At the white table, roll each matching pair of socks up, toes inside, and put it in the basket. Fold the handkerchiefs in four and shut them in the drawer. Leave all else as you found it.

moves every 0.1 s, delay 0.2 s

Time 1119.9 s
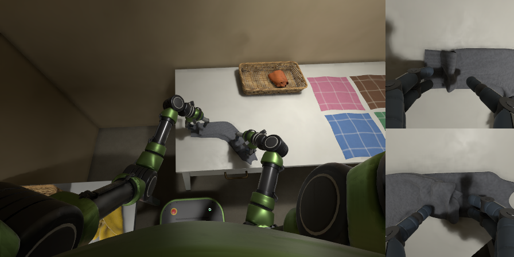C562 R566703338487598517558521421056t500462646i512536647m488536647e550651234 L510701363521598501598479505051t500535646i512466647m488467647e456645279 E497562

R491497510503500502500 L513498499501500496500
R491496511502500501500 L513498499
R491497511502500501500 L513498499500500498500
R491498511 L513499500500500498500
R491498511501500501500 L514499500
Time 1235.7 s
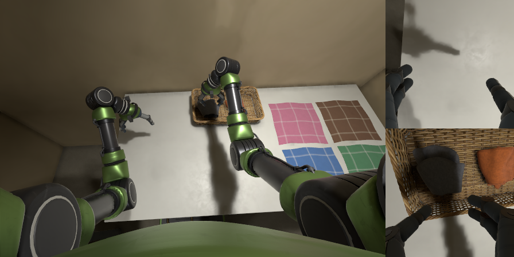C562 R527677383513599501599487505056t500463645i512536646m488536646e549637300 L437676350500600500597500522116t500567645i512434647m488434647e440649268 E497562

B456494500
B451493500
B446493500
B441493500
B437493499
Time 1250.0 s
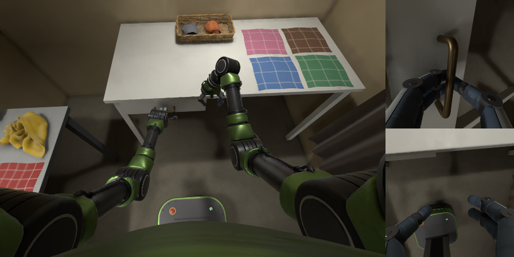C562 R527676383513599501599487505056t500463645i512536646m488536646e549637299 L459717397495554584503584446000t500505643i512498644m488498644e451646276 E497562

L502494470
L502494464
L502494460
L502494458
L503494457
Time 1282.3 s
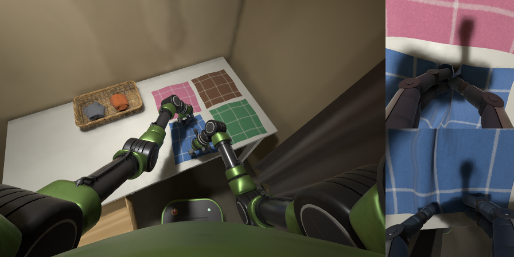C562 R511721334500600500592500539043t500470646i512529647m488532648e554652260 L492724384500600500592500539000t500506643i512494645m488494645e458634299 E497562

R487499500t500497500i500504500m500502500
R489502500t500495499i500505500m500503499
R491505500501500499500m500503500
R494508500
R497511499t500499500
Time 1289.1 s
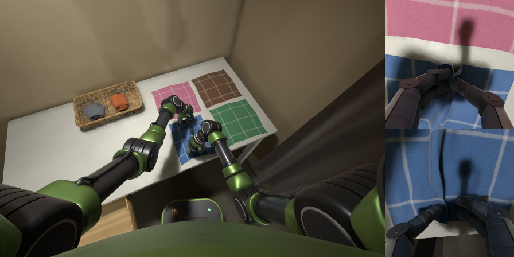C562 R507724336501600501592499539020t500480645i512518646m488518647e552652263 L492724384500600500592500539000t500506643i512494645m488494645e458634300 E497562

Rt500503499
Rt500500501i500500501m500499501
Rt500501500i500499500m500498500
R500502498500500499500t500505499i500496499m500495499
Rt500509496i500492497m500492497
R500502498500500499500t500510496i500492497m500491497
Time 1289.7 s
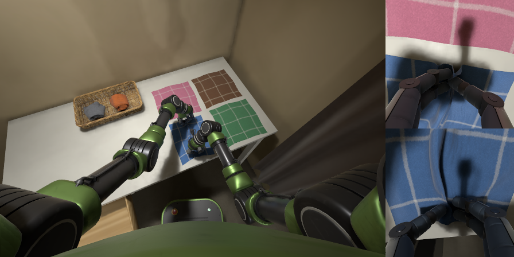C562 R507724336501600501592499539009t500486643i512512645m488512645e552651263 L492724384500600500592500539000t500506643i512494645m488494645e458634299 E497562

R500501499500500499500t500507498i500494498
Rt500502500i500497500m500497500
R500500499t500501501i500499501m500499501
Rt500499502i500500501m500500501
Rt500500501i500499500m500499500
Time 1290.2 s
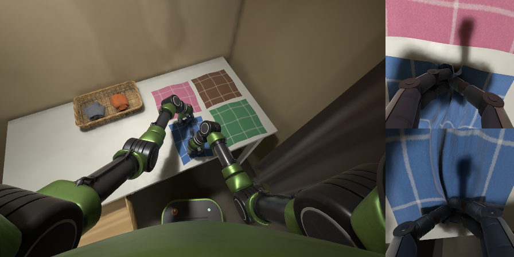C562 R507725336502600501592497539000t500493641i512506644m488506643e552651263 L492724384500600500592500539000t500506643i512494645m488494645e458634299 E497562

Ri500499500m500499500
Rt500503499i500496499m500496499
Rt500506498i500493498m500493498
Rt500508497i500492497m500492497
hold
Rt500509496i500492497m500492497
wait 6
R501500499 L500499499
R501497499501500500500 L500496499
R502494499501500501500 L500492499501500500500
R502490499502500501500 L500488499502500500500
R503487499502500501500m500492496 L501484500503500500500
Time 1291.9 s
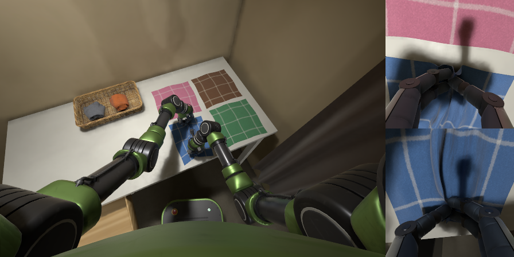C562 R507724336503600501592497539000t500494642i512505645m488505645e552652262 L492724384500600500592500539000t500506643i512494645m488494645e458634299 E497562

R504484499502500501500 L501483500503500500500
R504483500502500501500 L502482500503500500500
R505482500503500501500 L502481500503500500500
R506481501503500500500 L503479500504500500500
R507479501504500500500 L504476500504500499500
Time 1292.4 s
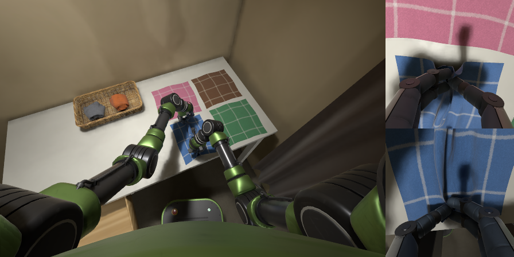C562 R509718336501600504592498539000t500493642i512505645m488505645e553652259 L492718384500600504592499539000t500506643i512494645m488494645e458638294 E497562

R508477502505500499500 L504475500505500498500
R508476502506500499500 L505473500505500498500
R509475502506500498500 L505473500505500499500
R509475502505500498500 L505473501505500499500
R509476502505501498500 L505474501505500499500
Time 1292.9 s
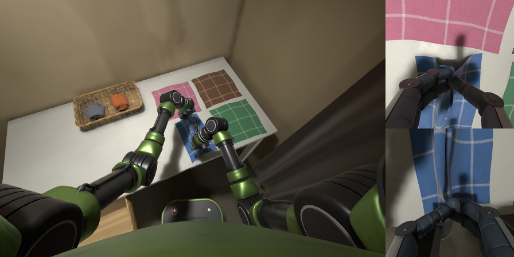C562 R512709337501599511592495538000t500493642i512505645m488505645e555652255 L494707385502599511592494538000t500506643i512494645m488494645e457641288 E497562

R507479501504501499500 L504478501505500498500
R506483501504500499500 L504482500504500498500
R504489501 L502488500503500499500
R502494500 L501493499
hold
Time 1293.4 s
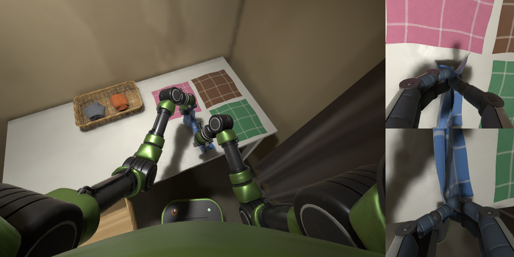C562 R516699338503598518592490537000t500493642i512505645m488505645e556652253 L496697386504598518592490538000t500506643i512494645m488494645e457643285 E497562

L500498499
L500499499
R500499499
hold
hold
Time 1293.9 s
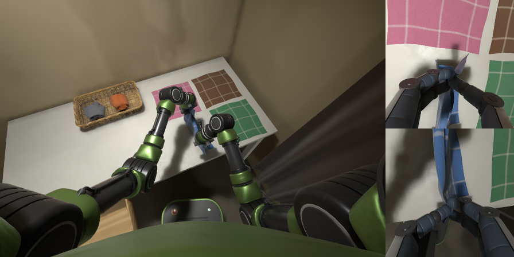C562 R516698338504598519592489538000t500493642i512505645m488505645e556652253 L496695386504598519592489538000t500506643i512494645m488494645e457643284 E497562

R499500499
R498500498 L498499499
R494500497500500501500 L495499497499500501500
R490500495499500502500 L492499496499500502500
R486500493498500503500 L489500494498500503500
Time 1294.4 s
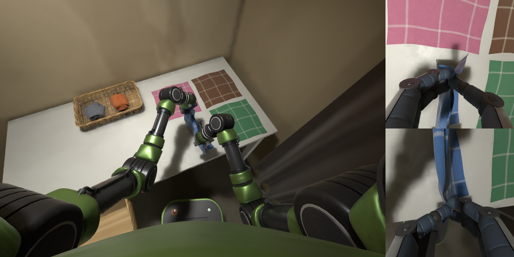C562 R516698338504598519592489538000t500493642i512505645m488505645e556652253 L496695386504598519592489538000t500506643i512494645m488494645e457643284 E497562

R483500492497499504500 L486499493497499504500
R480501491497499504500 L484499493497499504500
R478501491497499505500 L483499492497499505500
R478501490497499505500 L482500492497499505500
R479502490497499505500 L483499492497499505500
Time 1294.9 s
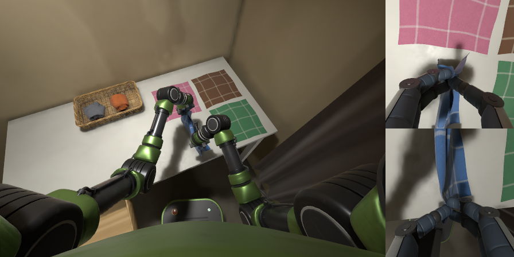C562 R510698336499599516592495539000t500493642i512505645m488505645e556652253 L491695384499599516592494538000t500506643i512494645m488494645e456643284 E497562

R482503491496499505500 L486501493496499505500
R485505493496500505500 L489502495496499505500
R490508495496500506500 L493505497496500504500
R495511497496499507500 L497507498497500504500
R500513499496499507500 L501510500497500504500
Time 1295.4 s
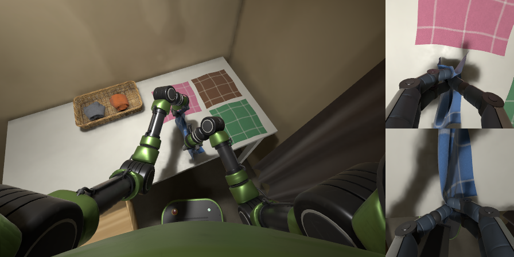C562 R501699332492599511592504540000t500493642i512505645m488505645e555652254 L484695381491599511592504540000t500506643i512494645m488494645e455644283 E497562

R503513500496499506500 L504511501497499504500
R505513501496500505500 L507511502
R505513502497500505500 L508511502498500502500
R506513502497499504500 L509511503498500501500
R506512502497499504500 L508510502498500501500
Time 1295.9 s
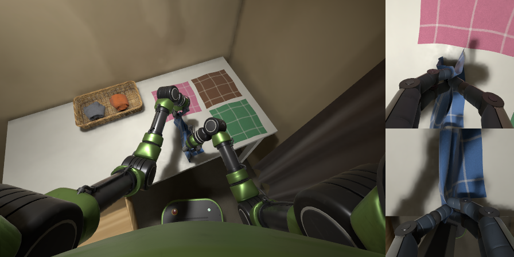C562 R500705332482598504590515540000t500494642i512505645m488505645e555652255 L484700381486599506591511540000t500506643i512494645m488494645e456642286 E497562

R505510501497500503500 L508508502498500501500
R504508500498500502500 L506507502
R503505500 L504504501
L502502500
L501500500500500500500
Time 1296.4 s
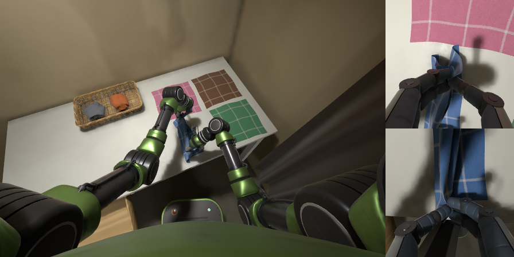C562 R502710333476597499589522539000t500494642i512505645m488505645e555652257 L488705382484599502591514539000t500506643i512494645m488494645e459640290 E497562

R500500499500500500500
L500499499
Ri500492496
hold
hold
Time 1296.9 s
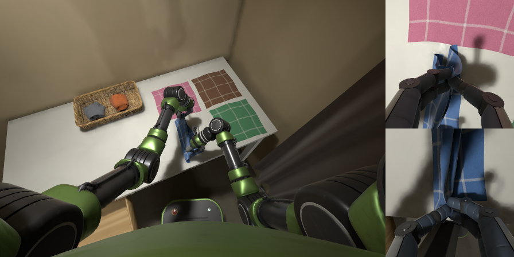C562 R503711333476597499589522539000t500494642i512505645m488505645e555652257 L489705383484599502591514539000t500506643i512494645m488494645e459639291 E497562

R499498499 L499499499
R499497498 L498498499
R498493498501500499500 L497495498501500499500
R497488497502500497500 L495491496502500498500
R495482497504500495500 L492487495503500497500
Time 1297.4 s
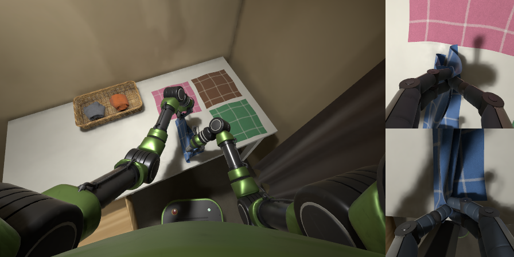C562 R502711333476597499589522539000t500494642i512505645m488505645e555652257 L488705382484599502591514539000t500506643i512494645m488494645e459639291 E497562

R494477496505501494500 L489484494504500496500
R493474496505501494500 L488483493504500496500
R492473496505501494500 L487483493504501496500
R490474495505501494500 L485484493504501496500
R488476494505501494500 L482485492504501496500
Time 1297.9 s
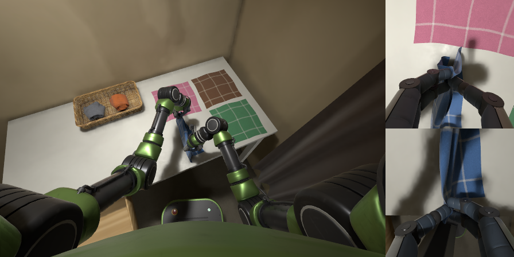C562 R501703332483598504591514540000t500494642i512505645m488505645e555652255 L485700381488599507591508540000t500506643i512494645m488494645e456642286 E497562

R484478492505501495500 L479486491504500497500
R480481490505500496500 L477488489503500497500
R477483489505500496500 L474490488503500497500
R476484489504501496500 L473490487
R476484489504501497500 L473491487502501498500
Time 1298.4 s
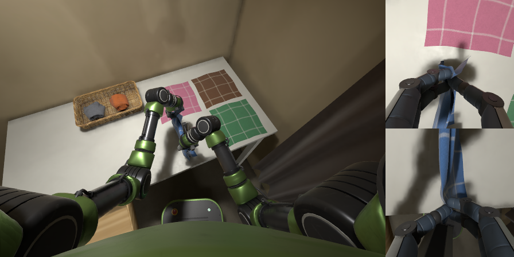C562 R495692329492599512592503539000t500493642i512505645m488505645e555652254 L477693378494599513592500539000t500506643i512494645m488494645e451646278 E497562

R476484489504501497500 L473491488502501498500
R476486489504500498500 L474494488502500498500
R477489489503500498500 L475495489
R478494489 L476498489501500499500
R479497489501500499500 L478500490
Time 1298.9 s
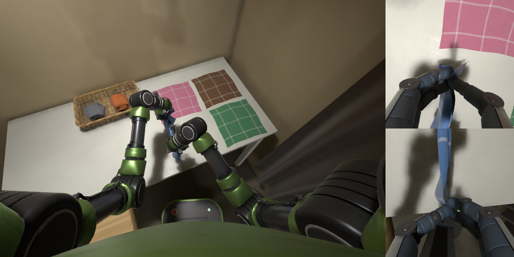C562 R484686325497598519592495538000t500493642i512505645m488505645e553652255 L465690373498599516592495538000t500506643i512494645m488494645e447649271 E497562

R479499490 L479502490
R479500490 L479502490
R480500491 L480502490
R481500491 L481503491
R484500492 L484503492
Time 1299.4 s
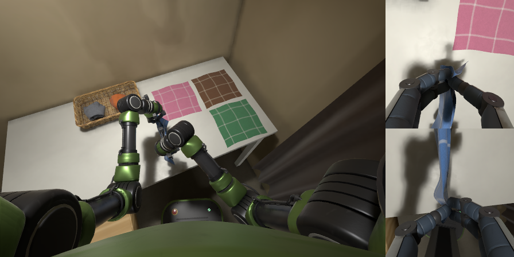C562 R474684321499598521592493538000t500493642i512505645m488505645e550652257 L455690368499598517592494538000t500506643i512494645m488494645e445650267 E497562

R487500493 L487502494
R492500495 L492500495
hold
L499499499
hold
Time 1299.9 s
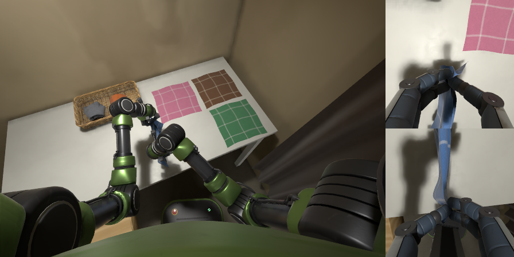C562 R467685318499598521592493538000t500493642i512505645m488505645e547652259 L448691365499598517592494538000t500506643i512494645m488494645e444650264 E497562

hold
R500500499
hold
hold
L501500499
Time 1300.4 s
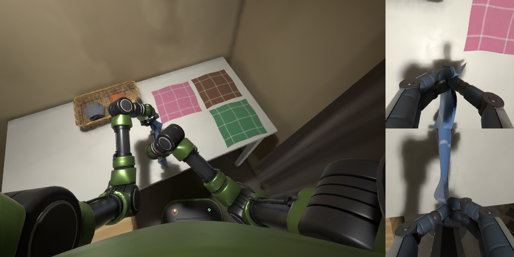C562 R467685318499598521592493538000t500493642i512505645m488505645e547652259 L447691365499599517592494538000t500506643i512494645m488494645e444650264 E497562

R501500499
R502502500499500501500 L502503499499500501500
R504504500499500502500 L503505500499500502500
R505506501498500503500 L504509501498499503500
R506508501497500504500 L506512501497499504500
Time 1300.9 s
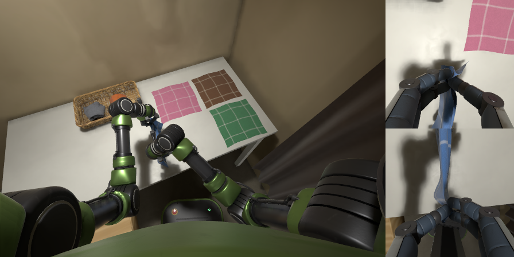C562 R467685318499598520592493538000t500493642i512505645m488505645e547652259 L447692365499599517592494538000t500506643i512494645m488494645e444650264 E497562

R507510502497499504500 L507513502497499504500
R508510502497499504500 L508514502497500504500
R509509503497499504500 L510512503497500504500
R509508503497499503500 L512511503497500503500
R511507503498500503500 L514508505498499503500
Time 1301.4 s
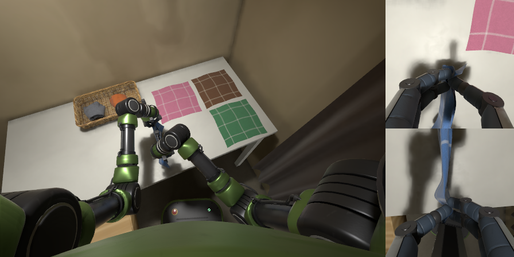C562 R469689319493598516592500539000t500493642i512505645m488505645e550652258 L449697366493599513592501539000t500506643i512494645m488494645e445650266 E497562

R511506503498500502500 L515506506498499502500
R512505504498500502500 L516505506498500502500
R512504504498499502500 L516505505499500502500
R512504504 L516505506499500502500
R512504504499500502500 L516505506499500502500
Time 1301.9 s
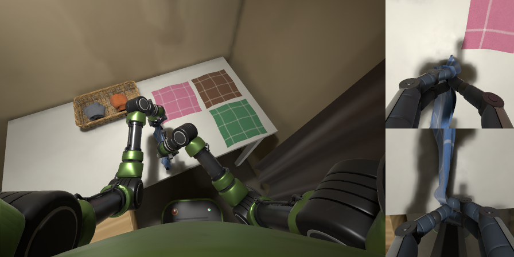C562 R473692321489599512592505540000t500493642i512505645m488505645e552652256 L455701369489599508592507540000t500506643i512494645m488494645e446649270 E497562

R512505504498500502500 L516505506498500502500
R513505504498500502500 L516505506
R512504504 L515504506499499502500
R512504503499500502500 L515505505499499502500
R510504502 L513503504499500502500
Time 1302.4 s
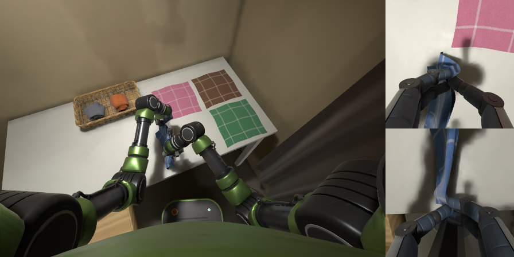C562 R479694323486599509591510540000t500494642i512505645m488505645e553652256 L462704372486599506591511540000t500506643i512494645m488494645e448647275 E497562

R508503502499499501500 L511503503499500501500
R505502501 L507502502
R503500501499500500500 L504501501
hold
hold
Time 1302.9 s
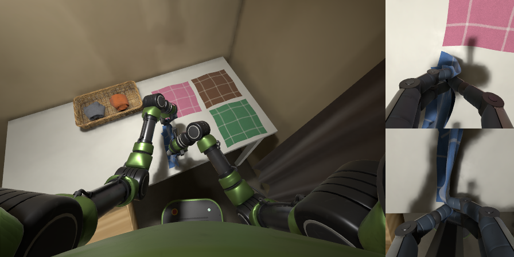C562 R483696324484598508591512541000t500494642i512505645m488505645e554652255 L467706374484599504591514540000t500506643i512494645m488494645e450646278 E497562

hold
hold
R499500498
L499499499
R496500498500500501500 L498498499500501500500
R494500497499501501500 L496497498499501500500
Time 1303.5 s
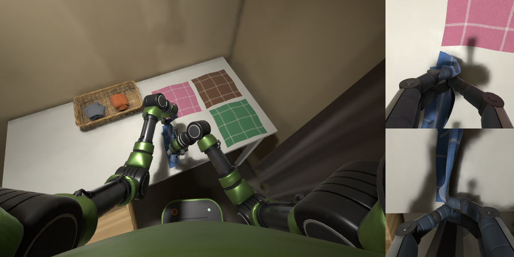C562 R483696325484598507591512540000t500494642i512505645m488505645e554652255 L468706374484599504591513540000t500506643i512494645m488494645e451646279 E497562

R490500496499502501500 L494495498499502499500
R488501495498502501500 L492494498499502499500
R486501495498502501500 L491494497499503499500
R486502494498503501500 L492494496499503499500
R486502494498503501500 L492494496499503499500
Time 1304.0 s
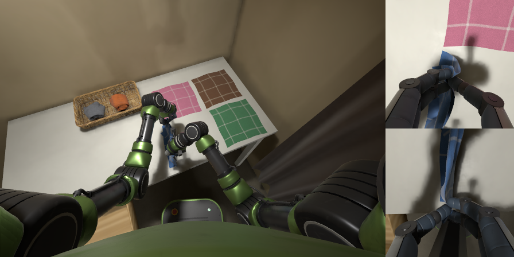C562 R480697324483598506591514538000t500494642i512505645m488505645e553652256 L466705373485599503592513538000t500506643i512494645m488494645e450646279 E497562

R486501494498503501500 L491494497499503499500
R486501495498502502500 L491494497498503499500
R486502495498503502500 L492494497498503499500
R488504495498503502500 L493495498498503500500
R490506496498503502500 L494496498499503500500
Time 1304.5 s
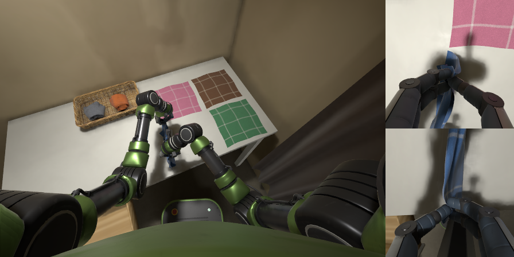C562 R473698322481598503593516534000t500494642i512505645m488505645e552652257 L462702372486599502594512533000t500506643i512494645m488494645e448646279 E497562

R492508496497503502500 L496498498499503500500
R493508497497503502500 L497499498499503500500
R494507497498503502500 L498500498499503500500
R496506498499502502500 L499500499499503500500
R498504498 L499500499
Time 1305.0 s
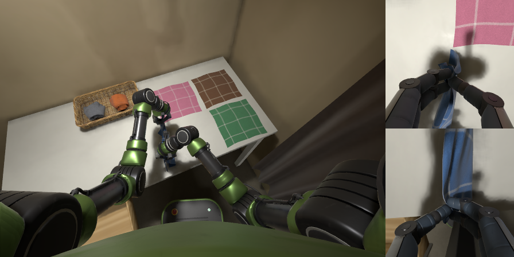C562 R468701320479598500594520529000t500494642i512505645m488505645e551652258 L459701372487599500595512528000t500506643i512494645m488494645e448646280 E497562

R499502499499501501500
L500499499
hold
hold
hold
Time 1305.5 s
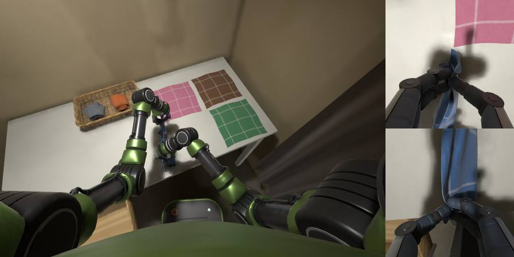C562 R467702320477597499594523526000t500494642i512505645m488505645e551652258 L459701372487599500596513526000t500506643i512494645m488494645e447645280 E497562

hold
R500500499501500500500 L500498499
R500500499502500500500 L499496499502500500500
R500500499503500500500 L499493499503500500500
R499499500504500499500 L498490499504500500500
R499499500505500499500 L498489500504500500500
R498499501505500500500 L498489500504500500500
